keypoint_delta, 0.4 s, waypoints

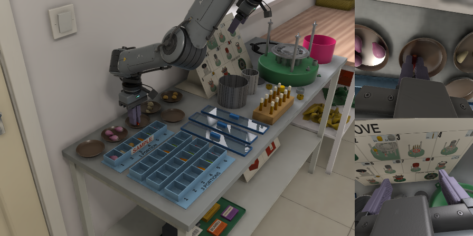R 253 483 1504, -34 87 35, 53 -12 84, 94. L -157 714 1115, 0 100 0, 65 0 76, 9. Base. Camera 739, 0 53 84, 100 0 0

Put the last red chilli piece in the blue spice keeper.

R500500500 L505461496498499496501499506 B500500500
